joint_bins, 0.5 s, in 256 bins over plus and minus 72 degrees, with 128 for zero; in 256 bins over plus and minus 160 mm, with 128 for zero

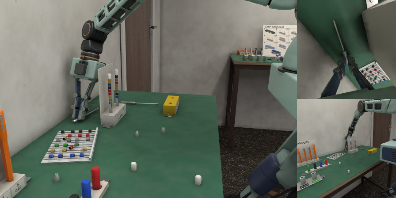R joints 12 68 -10 58 36 57 65, 692 -96 26, 14 32 -94, -98 20 -7, 10. Torso joints 345. Base. Camera 298 717 340, 18 -94 -29, -98 -18 0

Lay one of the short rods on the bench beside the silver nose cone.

125 117 129 130 122 140 121 0 128 128 128 128
